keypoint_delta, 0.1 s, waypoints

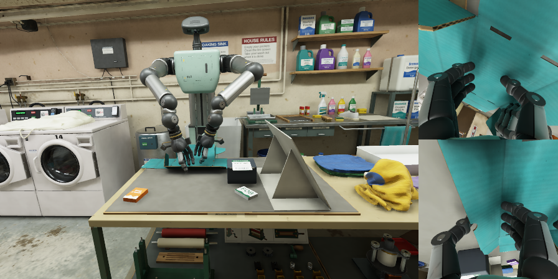R -123 360 953, 27 96 4, 11 -7 99, 49, tips 0 -34 145, 23 32 147, 0 32 146, -23 32 146. L -63 362 1072, -37 90 22, 17 30 -94, 48, tips 0 32 144, 23 -33 146, 0 -33 146, -23 -33 147. Base. Camera 1222, -1 24 97, 100 4 0

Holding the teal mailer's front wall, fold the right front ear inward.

R494482527514492499510500473t500500500i500486500m500485500r500485500 L503510498506508478496492524t500524502i500500500m500500500r500500500 B499500500
